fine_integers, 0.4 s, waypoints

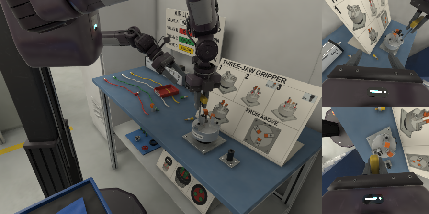R 475 -47 183, 1 0 -100, 98 20 1, 17. L 427 167 204, 67 -42 -61, -53 -85 0, 80. Base. Camera 270 -707 581, 8 85 -51, 100 -9 0
47466,-4727,18281,19864,24290,137,1727,42722,16656,20445,25231,-7163,12401,7988,0,0,0

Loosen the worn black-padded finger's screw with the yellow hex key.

47477,-4874,18172,28059,13975,85,0,42746,16662,20430,25247,-7175,12397,7988,-18,-3,-1
